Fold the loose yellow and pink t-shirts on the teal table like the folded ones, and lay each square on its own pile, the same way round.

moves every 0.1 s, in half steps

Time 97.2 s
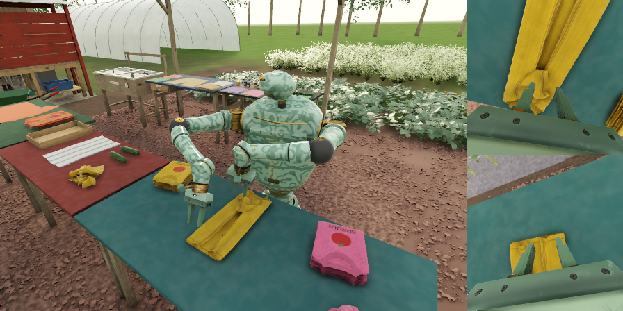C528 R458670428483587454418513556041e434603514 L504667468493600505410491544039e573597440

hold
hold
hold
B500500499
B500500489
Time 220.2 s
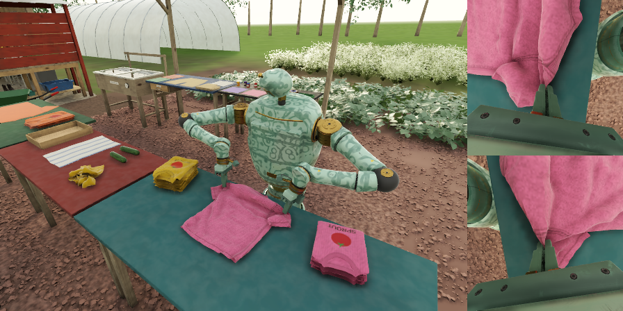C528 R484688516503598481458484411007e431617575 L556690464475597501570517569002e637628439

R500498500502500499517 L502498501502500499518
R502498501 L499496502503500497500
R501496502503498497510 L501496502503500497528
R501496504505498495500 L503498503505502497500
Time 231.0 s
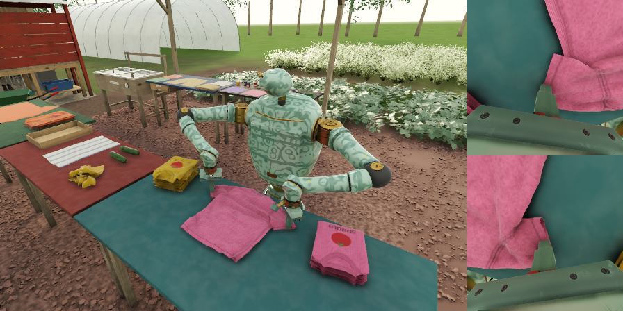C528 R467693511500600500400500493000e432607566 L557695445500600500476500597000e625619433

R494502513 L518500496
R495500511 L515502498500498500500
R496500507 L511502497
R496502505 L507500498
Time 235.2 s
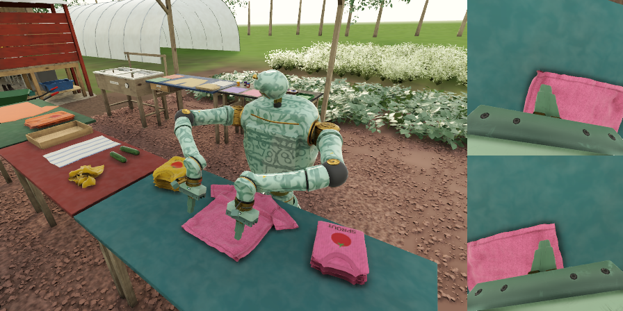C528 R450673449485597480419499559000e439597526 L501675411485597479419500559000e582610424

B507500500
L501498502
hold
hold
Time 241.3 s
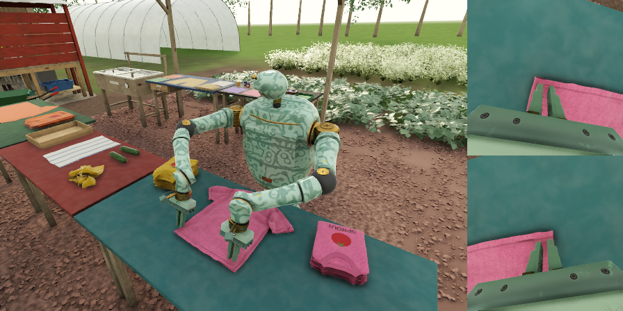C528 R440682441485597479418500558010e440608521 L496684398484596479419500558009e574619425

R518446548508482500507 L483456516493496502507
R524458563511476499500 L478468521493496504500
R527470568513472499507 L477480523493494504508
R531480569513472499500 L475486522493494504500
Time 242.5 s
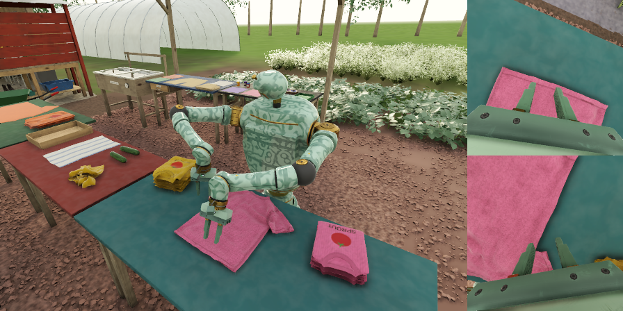C528 R464673480496600494400496499041e430596542 L475677412481591463411500546037e558614432

R551508549509472496500 L452498524495492503503
R549510542507474496500 L452498522495494503500
R544510535505478495500 L458498518497494503500
R536508526505484497500 L467498514498496501500
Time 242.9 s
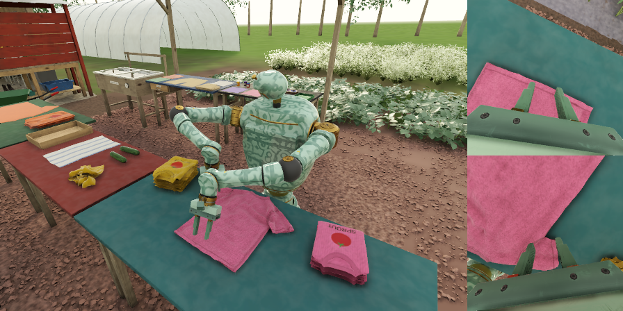C528 R473675489499600499402499481041e429597542 L465677417482589459409500541040e548615440

R526506518503488497500 L477500510
R514504510 L488500505
L498498501499498502500
hold
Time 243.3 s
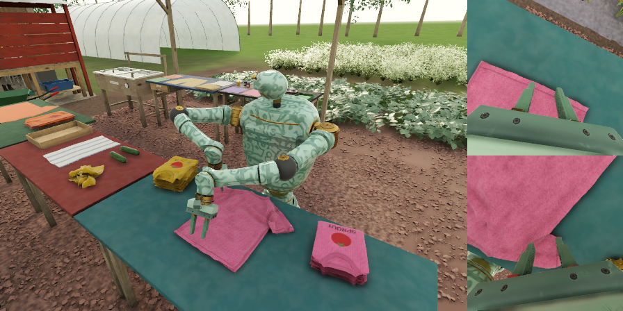C528 R476676490500600500403500477041e429598541 L463677418482589459408500540040e545616443

R500498500
B500500499
B500500489
B500500472
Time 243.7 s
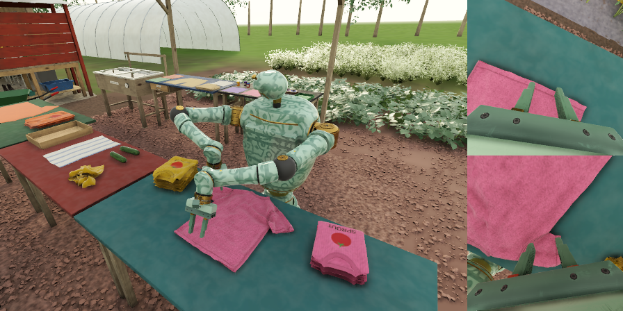C528 R475676492500600500402500480041e429598543 L460677420480589459409500542040e544616443

B500500455
B500500446
B500500446
B500500455
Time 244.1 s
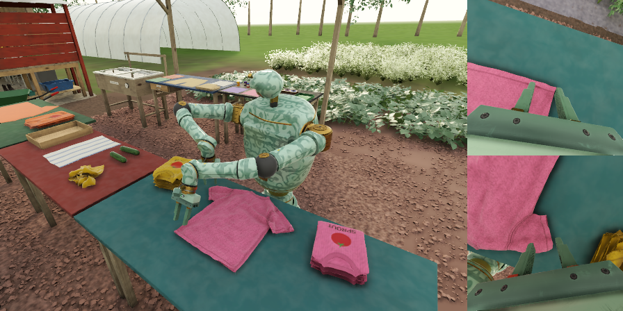C528 R466676507500600500400500495041e429598563 L441677438474589462417500556040e528616447

B499500472
hold
hold
hold
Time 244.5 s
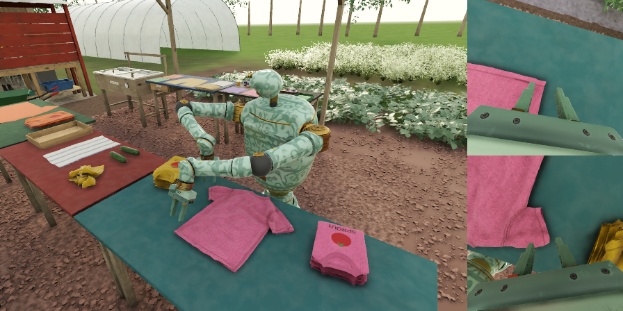C528 R465676510500600500400500498041e430598570 L438677441473589463419500558040e523616449

hold
hold
hold
hold
R502516501 L500516500
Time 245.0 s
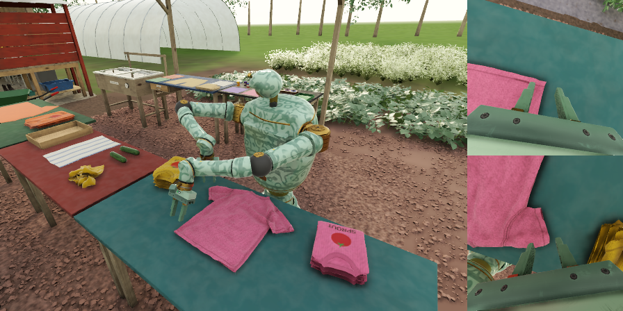C528 R465676510500600500400500498041e430598569 L438677441473589463419500558040e523616449

R502532501 L502532501
R502538501 L502538501
R502534501 L501534498
R502520501 L501520498
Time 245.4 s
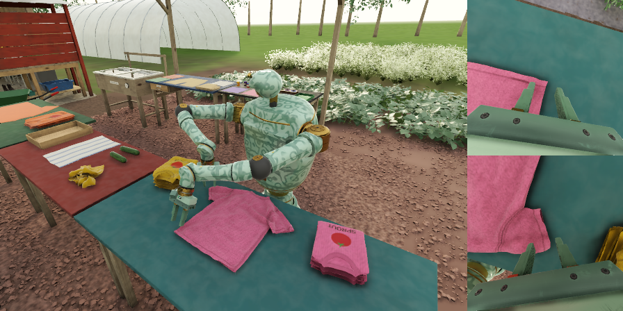C528 R465683510500600500400500498041e430603568 L438684441473589463419500559040e522620450

R502506501 L502506501
hold
hold
R502500501 L500500500
R500504500 L500504500
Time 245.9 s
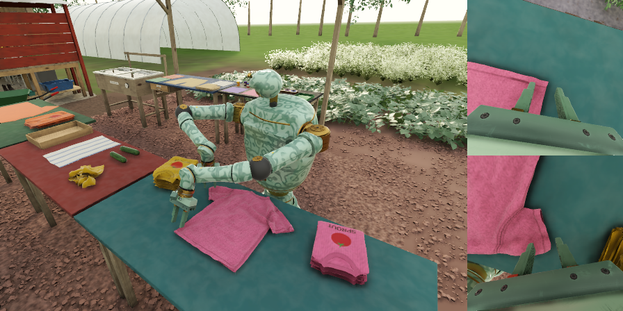C528 R465684510500600500400500498041e430603568 L438685441473589463419500559040e522621451

R500508500 L502508501
R502510501 L502510499
R502510501 L501510498
R500510500 L501510498
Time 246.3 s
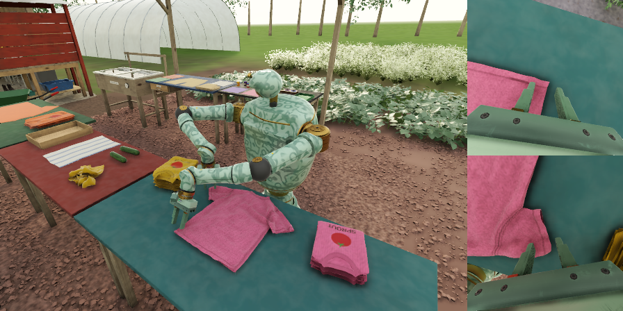C528 R465686510500600500400500498041e430605567 L438687441473589463419500559040e522622451

R499510502 L500510500
R501510502 L500510500
R502510501499500502500 L502510501
R500510500 L502510499
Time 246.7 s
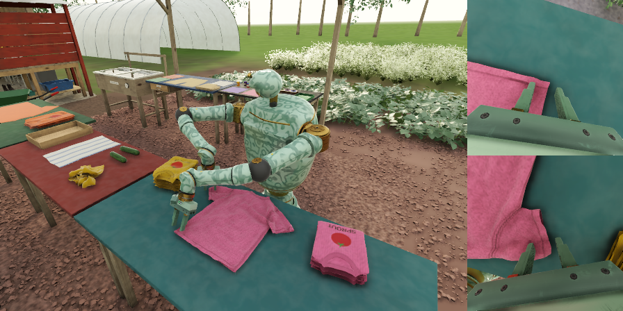C528 R465689510500600500400500498041e430606567 L438690441473589463419500559040e522624452

R500510500 L501510498
R502510501 L500508500
R502508501 L499506502
R500506500 L502506501
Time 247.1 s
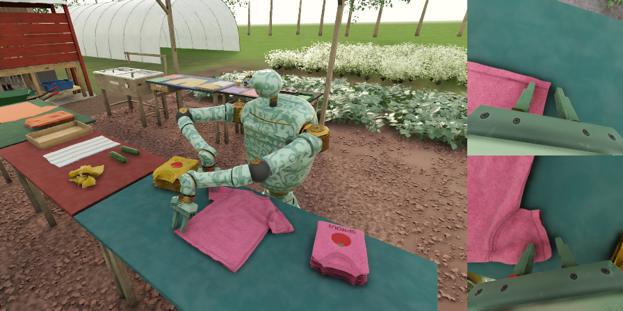C528 R465691510500600500400500498041e430608566 L438692440473589463419500559040e522625452

R499508502 L502508501
R501508502 L500508500
R502508501 L499506502
R500506500 L502506501
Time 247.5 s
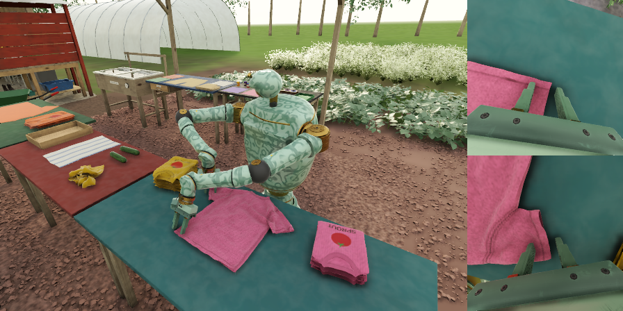C528 R465693510500600500400500498041e430609566 L438694441473589463419500559040e522626453

R500506500 L502508501
R500500500 L500498500
hold
hold
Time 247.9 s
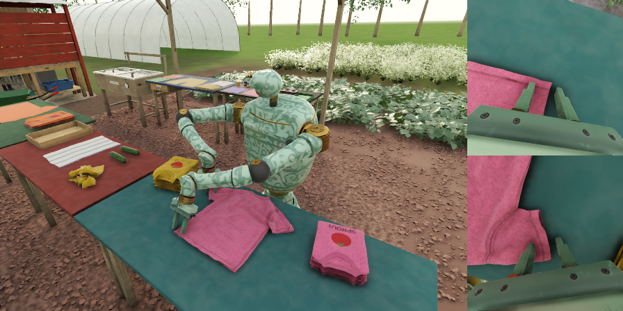C528 R465693510500600500400500498041e430609566 L438694440473589463419500559040e522626453

hold
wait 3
L500502500
R500502500
R500504500 L500502500
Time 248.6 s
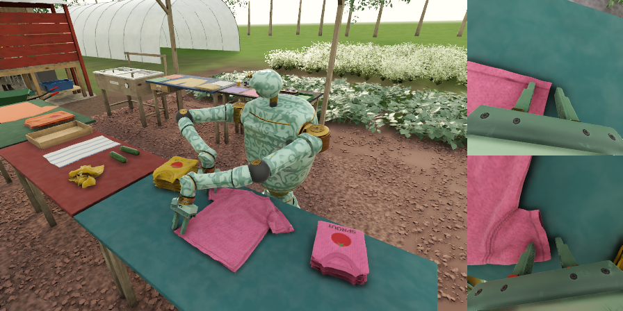C528 R465693510500600500400500498041e430609566 L438694440473589463419500559040e522626453

L501504498
hold
R500504500
hold
R502504501502500501495 L501504498500500500495
R504504501 L501506496
R504504501499500502495 L504504495500500500491
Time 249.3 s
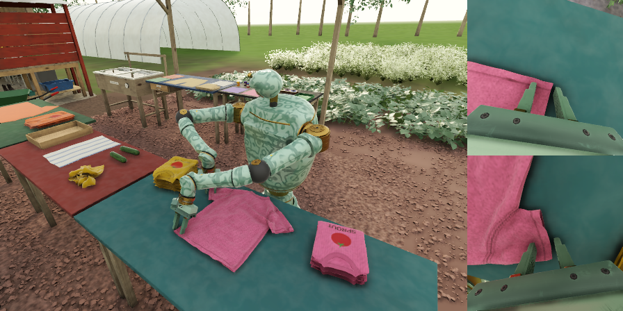C528 R466693510500600500400500498036e430609566 L438694440473589463419500559035e522626453

R504504499 L505504495
R506504500500500500495 L505504495500500500496
L505506495
R506504502502500501495 L504506495502498501495
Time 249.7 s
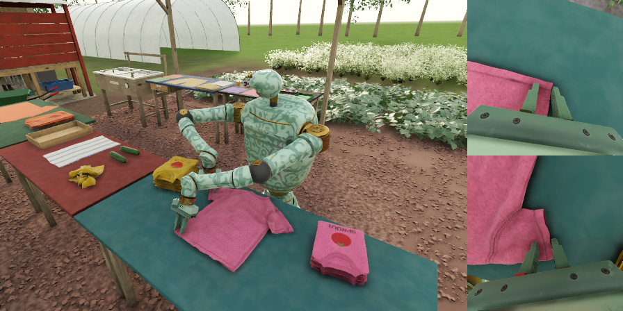C528 R466693510500600500400500498026e430609565 L439694440473589463419500559025e523626452

R508504502 L505504495
R508504502500500500495 L505504495500500500495
R508504500 L505506495
R506504500500500500495 L505506495500500500495
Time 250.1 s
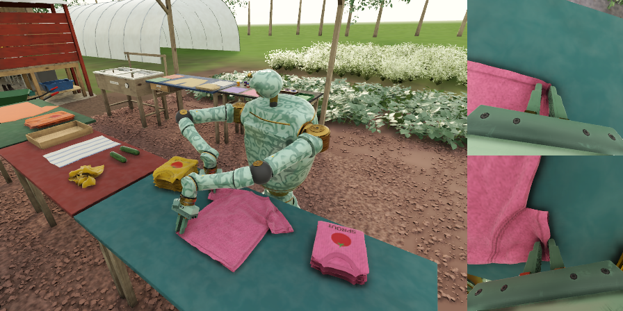C528 R468693510500600500400500498015e430609565 L439694439473589463419500558015e523626451

R508504502 L505506495
R506504502500500500497 L505504495500500500497
R506504502 L505506495
R508504500502500501495 L505506495500500500495
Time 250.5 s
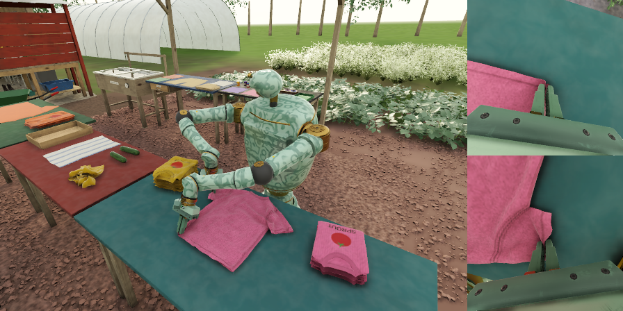C528 R469693510500600500400500498005e430609564 L440694438473589463419500559005e524626449

R508504500 L506506493
R506504500 L505504495
hold
L502506499
